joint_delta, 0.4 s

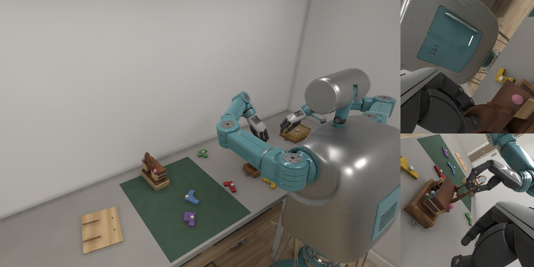R joints 88 82 -81 129 101 -38 -43, 448 -223 150, 36 12 -93, 21 96 21, 10, tips 15 29 125, 15 65 126, 7 43 74. L joints 97 3 -81 62 126 -103 -120, 444 -33 159, -6 -30 -95, 100 -2 -6, 1, tips 16 -37 124, 22 -52 125, 4 -53 125. Torso joints 236. Base. Camera -262 833 844, 70 -50 -51, -58 -82 1

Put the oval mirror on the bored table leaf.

R500500500500500500500501t500500500i500499500m500500500 L495500498500496503497499t502491497i498505498m500503499 B500500500
